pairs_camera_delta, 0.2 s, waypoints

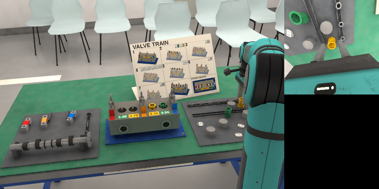R 458 18 1192, 5 85 53, -10 -52 85, 43. Camera 1500, -5 -85 -53

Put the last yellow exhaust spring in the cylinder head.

position x=+0 y=+1 z=+0 rotation rx=+0.0 ry=+0.2 rz=-0.4 grip=-40
